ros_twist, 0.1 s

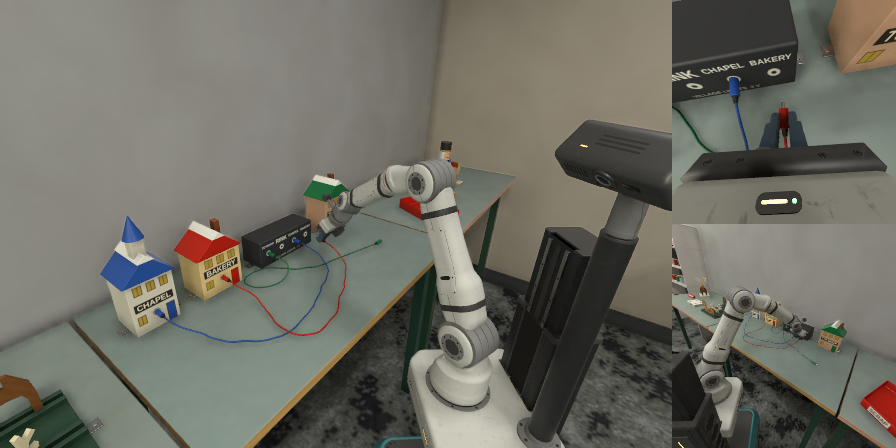R 424 -530 57, 43 -41 -81, -70 -71 -1, 13. Base. Camera 421 657 673, -4 -90 -42, -100 3 2

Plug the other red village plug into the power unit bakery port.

twist: {linear: {x: 0.056, y: -0.036, z: -0.009}, angular: {x: 0.02, y: 0.01, z: 0.13}}
gripper: {position: 0.000}
cmd_vel: {linear: {x: 0.000, y: 0.000}, angular: {z: 0.00}}
